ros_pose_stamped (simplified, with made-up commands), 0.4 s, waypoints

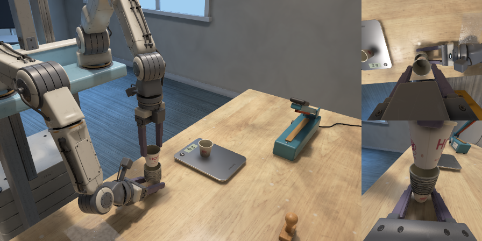R 724 35 26, -8 90 -42, 100 9 0, 46. L 725 29 160, 0 0 -100, 0 -100 0, 53. Camera 1216 -461 632, -54 69 -48, 78 63 2
right_pose: {position: {x: 0.7243, y: 0.0351, z: 0.0258}, orientation: {x: -0.570, y: -0.622, z: -0.362, w: 0.397}}
right_gripper: {position: 0.0456}
left_pose: {position: {x: 0.7248, y: 0.0294, z: 0.1599}, orientation: {x: 1.000, y: 0.000, z: -0.001, w: 0.001}}
left_gripper: {position: 0.0527}

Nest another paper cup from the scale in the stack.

right_pose: {position: {x: 0.7244, y: 0.0352, z: 0.0257}, orientation: {x: -0.570, y: -0.622, z: -0.363, w: 0.396}}
right_gripper: {position: 0.0446}
left_pose: {position: {x: 0.7250, y: 0.0292, z: 0.1237}, orientation: {x: 1.000, y: 0.000, z: 0.000, w: 0.001}}
left_gripper: {position: 0.0524}
